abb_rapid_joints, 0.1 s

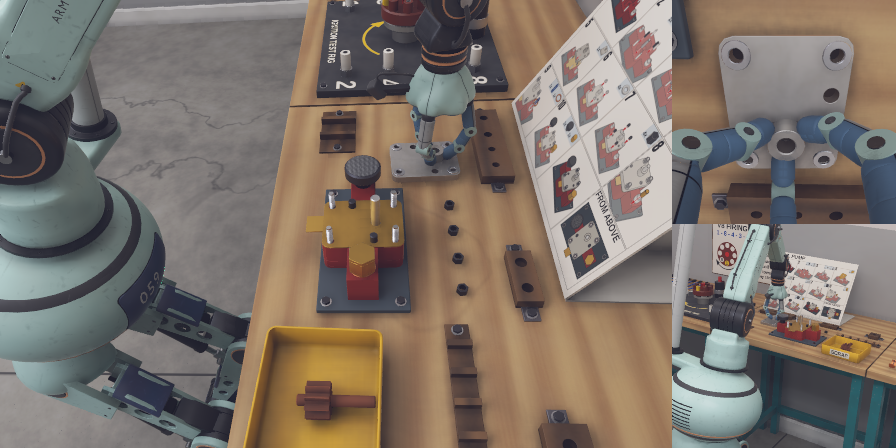R joints -21 27 92 -5 51 -45, 478 191 846, 0 0 -100, 36 93 0, 19, tips 0 -16 146, 16 9 146, -16 8 146. Torso joints 162. Base. Camera 467 -460 1359, -16 67 -72, 98 17 -7
MoveAbsJ [-21.3,26.6,91.6,-4.9,51.3,-44.9], vmax, fine, tool0;
g_MoveTo 19.0;
Set_thumb [0.0,-16.2,145.8];
Set_index [16.3,9.4,146.1];
Set_middle [-15.5,8.1,145.8];
Set_torso [162.4];
Set_base [0.0,0.0,0.0];

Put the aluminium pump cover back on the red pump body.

MoveAbsJ [-21.2,26.8,91.0,-4.5,52.2,-45.5], vmax, fine, tool0;
g_MoveTo 4.0;
Set_thumb [0.0,7.2,132.2];
Set_index [-14.5,-8.5,124.2];
Set_middle [14.8,-8.0,124.3];
Set_base [-0.1,0.2,0.0];
